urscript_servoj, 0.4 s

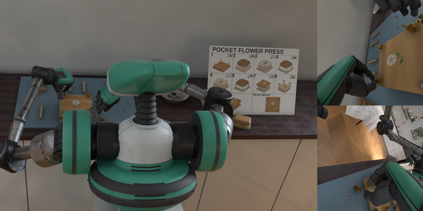R joints 95 25 -81 90 113 -59 -79, 510 92 61, 25 30 -92, -61 79 10, 8, tips 15 30 124, 15 63 125, 7 44 74, -10 40 66, -22 38 59. L joints 45 45 -12 107 60 -69 -39, 623 254 78, 42 13 -90, -54 83 -14, 0, tips 16 -38 124, 19 -56 126, 6 -45 62, -10 -43 56, -22 -42 51. Torso joints 127. Base. Camera -918 218 1184, 78 -19 -60, -15 -98 12
servoj([1.6631, 0.4444, -1.4167, 1.5704, 1.9728, -1.0276, -1.3810]) # right
rq_move(234) # right
set_thumb([0.015, 0.030, 0.124]) # right
set_index([0.015, 0.063, 0.125]) # right
set_middle([0.007, 0.044, 0.074]) # right
set_ring([-0.010, 0.040, 0.066]) # right
set_little([-0.022, 0.038, 0.059]) # right
servoj([0.7795, 0.7823, -0.2162, 1.8748, 1.0495, -1.2083, -0.6791]) # left
rq_move(255) # left
set_thumb([0.016, -0.038, 0.124]) # left
set_index([0.019, -0.056, 0.126]) # left
set_middle([0.006, -0.045, 0.062]) # left
set_ring([-0.010, -0.043, 0.056]) # left
set_little([-0.022, -0.042, 0.051]) # left
set_torso([0.127])
set_base([0.000, 0.000, 0.0000])

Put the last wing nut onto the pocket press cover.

set_middle([0.007, 0.043, 0.073]) # right
set_little([-0.021, 0.038, 0.059]) # right
rq_move(243) # left
set_thumb([0.015, -0.033, 0.124]) # left
set_index([0.017, -0.061, 0.126]) # left
set_middle([0.006, -0.043, 0.072]) # left
set_ring([-0.010, -0.041, 0.061]) # left
set_little([-0.022, -0.040, 0.055]) # left
set_base([0.000, 0.000, 0.0001])
